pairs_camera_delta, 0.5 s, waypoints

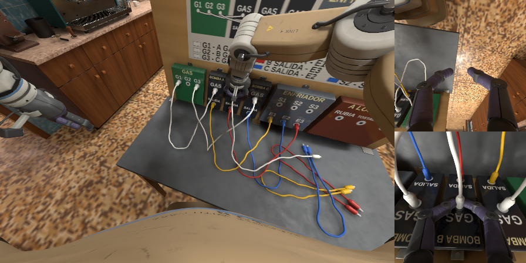R 172 -169 612, 15 18 97, -94 -27 20, 10, tips 0 -14 145, 0 12 145. L -364 -14 414, 3 41 91, -99 -14 10, 27, tips 0 22 146, 0 -22 146. Base. Head 0 54. Camera 568, 0 -59 -81

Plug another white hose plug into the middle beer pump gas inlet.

R: position x=-5 y=-1 z=-24 rotation rx=+0.4 ry=+0.0 rz=+0.0 grip=+17 thumb thumb_x=+0 thumb_y=-8 thumb_z=+1 index index_x=+0 index_y=+9 index_z=+1 | L: position x=+0 y=+0 z=+0 grip=+1 thumb thumb_x=+0 thumb_y=+0 thumb_z=+0 index index_x=+0 index_y=-1 index_z=+0 | head pan=-0.1 tilt=-0.1
